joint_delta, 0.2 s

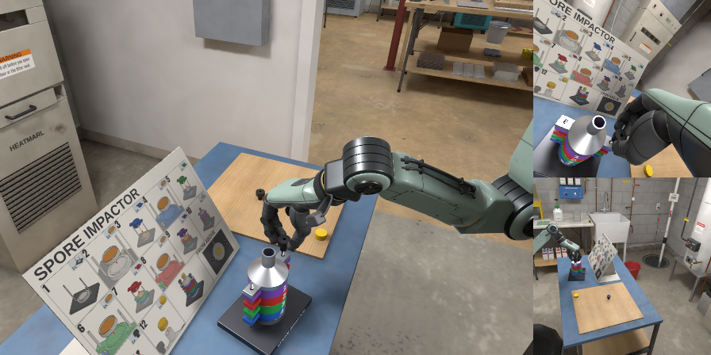R joints -75 -2 119 -31 -93 48, 288 393 983, 3 1 -100, 95 31 3, 17, tips 19 39 148, 31 75 149, 8 75 150, -14 52 67. Torso joints 778. Base. Camera -191 699 1520, 72 -39 -57, -46 -89 3

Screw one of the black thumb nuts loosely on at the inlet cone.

R500498496500504503485t501522493i498489497m499489495r500500500 B500500500
